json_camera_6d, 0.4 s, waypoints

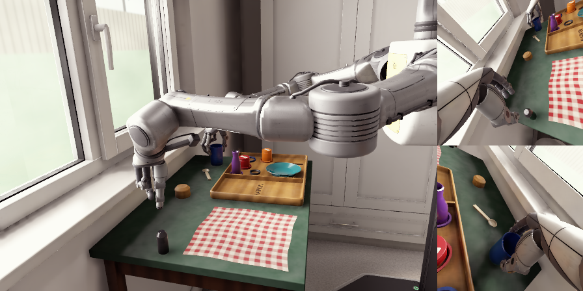R -10 22 1419, 5 96 29, -91 16 -37, 51, tips 13 17 134, 26 85 135, 6 84 135, -11 44 64. L -149 128 782, 5 95 29, 41 25 -88, 42, tips 14 -22 134, 26 -80 135, 6 -80 135, -11 -43 72. Base. Camera 1242, -5 -96 -29
{"right": {"position": [-0.010, 0.022, 1.419], "rotation": [0.406, 0.242, -0.881, -0.912, 0.164, -0.375], "gripper": 0.051, "thumb": [0.013, 0.017, 0.134], "index": [0.026, 0.085, 0.135], "middle": [0.006, 0.084, 0.135], "ring": [-0.011, 0.044, 0.064]}, "left": {"position": [-0.149, 0.128, 0.782], "rotation": [0.910, -0.163, 0.382, 0.413, 0.248, -0.877], "gripper": 0.042, "thumb": [0.014, -0.022, 0.134], "index": [0.026, -0.080, 0.135], "middle": [0.006, -0.080, 0.135], "ring": [-0.011, -0.043, 0.072]}, "base": [0.000, 0.000, 0.000]}

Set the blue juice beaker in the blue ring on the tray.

{"right": {"position": [0.023, -0.023, 1.407], "rotation": [0.406, 0.242, -0.881, -0.912, 0.163, -0.375], "gripper": 0.037, "thumb": [0.014, 0.032, 0.132], "index": [0.025, 0.077, 0.134], "middle": [0.006, 0.076, 0.133], "ring": [-0.011, 0.045, 0.061]}, "left": {"position": [-0.149, 0.128, 0.782], "rotation": [0.910, -0.164, 0.382, 0.413, 0.248, -0.877], "gripper": 0.042, "thumb": [0.014, -0.022, 0.134], "index": [0.026, -0.080, 0.135], "middle": [0.006, -0.081, 0.135], "ring": [-0.011, -0.043, 0.072]}, "base": [0.000, 0.000, 0.000]}
